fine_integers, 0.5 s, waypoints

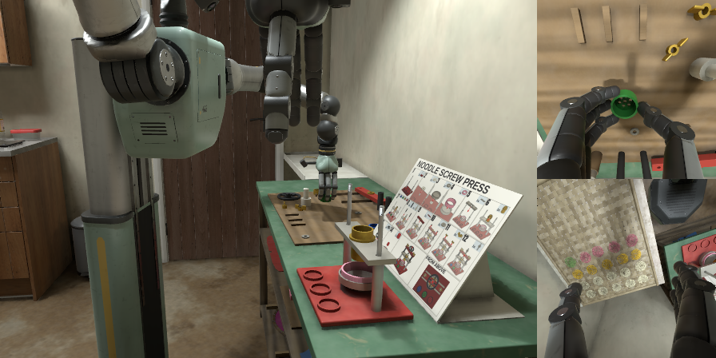R 375 -544 441, 0 0 -100, 0 100 0, 126, tips 0 -75 145, 23 74 147, 0 74 147, -23 74 147. L 406 468 93, -1 0 -100, -17 99 0, 34, tips 0 24 144, 23 -18 145, 0 -28 147, -23 -17 145. Base. Camera 419 -941 469, -15 96 -22, 99 15 -1
37507,-54446,44090,0,-31391,2,12610,0,-7531,14509,2303,7363,14674,0,7364,14674,-2303,7364,14674,40584,46773,9347,2675,-31231,-20,3395,0,2370,14430,2303,-1800,14502,0,-2794,14714,-2303,-1671,14520,0,0,0

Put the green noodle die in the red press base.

37582,-54478,44053,1,-31391,-9,12610,0,-7528,14510,2303,7360,14675,0,7360,14675,-2303,7360,14675,40128,33066,12783,2809,-31209,-63,1949,0,1584,14254,2303,-1793,14606,0,-1730,14518,-2303,-1761,14519,-12,15,6
